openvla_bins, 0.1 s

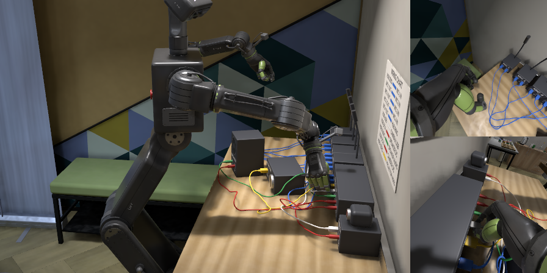R 432 188 1650, 39 90 22, -30 34 -89, 2, tips 13 35 124, 16 60 125, 7 44 64, -10 41 57, -21 40 52. L 284 -239 2080, 32 94 -13, -55 7 -83, 16, tips 17 -25 106, 17 -70 108, 6 -44 74, -10 -40 66, -22 -39 60. Base. Camera 794, 0 -94 -35

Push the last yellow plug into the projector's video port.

129 128 128 129 130 128 1 129 131 126 129 125 125 128 128 128 128 128 128 128 128 128 128 128 128 128 128 128 44 128 128 128 128 128 128 128 128 128 128 128 128 128 128 128 128 128 128
